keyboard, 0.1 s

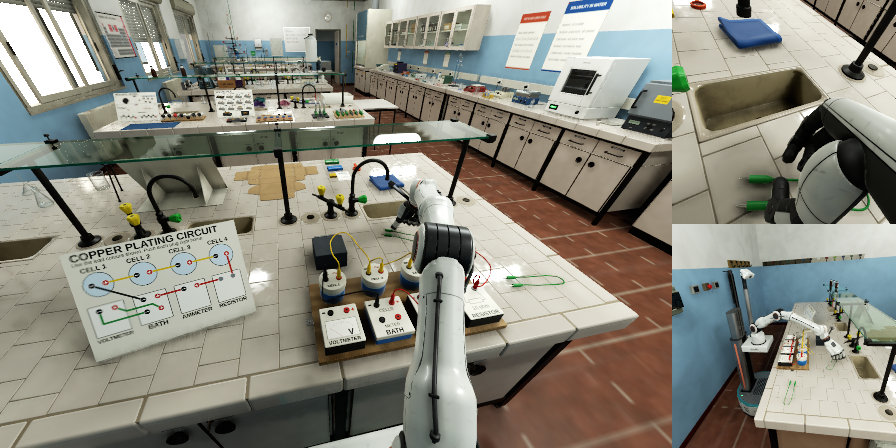R 270 658 897, -35 93 10, 58 13 80, 11, tips 24 44 155, 25 89 156, 9 61 105, -14 57 94, -30 56 85. Base. Camera 1599, 0 59 81, 100 0 0

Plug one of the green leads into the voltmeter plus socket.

> a5 f7 w2
